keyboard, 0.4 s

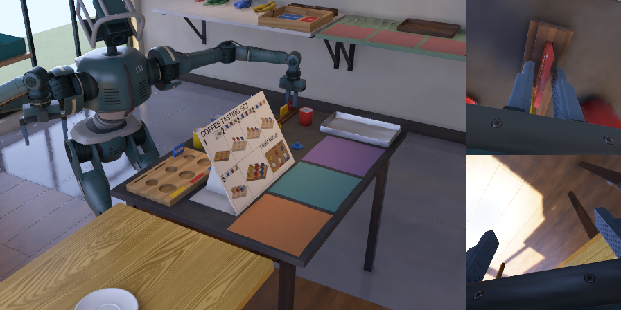R -614 794 1612, -1 100 0, 93 1 37, 110. L 264 960 2300, -1 100 0, 85 1 -52, 21. Base. Camera 1007, 0 47 88, 100 0 0

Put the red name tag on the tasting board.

L> x10
